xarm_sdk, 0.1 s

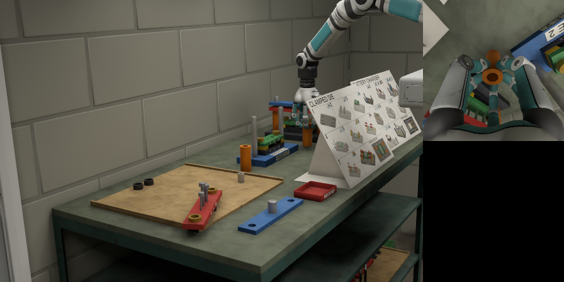R 669 -299 97, 0 0 -100, 100 0 0, 31, tips 0 -23 147, 20 -7 146, 13 18 147, -14 20 146, -23 -8 146. Base. Camera -250 1588 544, 58 -78 -23, -81 -59 -4
arm.set_servo_cartesian([669.5, -299.2, 97.4, 179.9, 0.0, 89.7])
arm.set_gripper_position(165)
arm.move_thumb(0.0, -23.2, 146.8)
arm.move_index(19.9, -6.8, 145.9)
arm.move_middle(12.7, 18.4, 146.6)
arm.move_ring(-14.3, 19.9, 146.5)
arm.move_little(-23.5, -7.7, 146.4)
base.move(0.0, 0.0, 0.0)

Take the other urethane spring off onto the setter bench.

arm.set_servo_cartesian([668.5, -298.6, 92.7, 179.9, 0.0, 89.7])
arm.set_gripper_position(84)
arm.move_thumb(0.0, -8.9, 140.1)
arm.move_index(5.5, -1.3, 138.1)
arm.move_middle(1.6, 2.8, 136.9)
arm.move_ring(-5.1, 2.1, 136.5)
arm.move_little(-4.5, -1.7, 135.4)
base.move(-0.1, 0.0, 0.0)
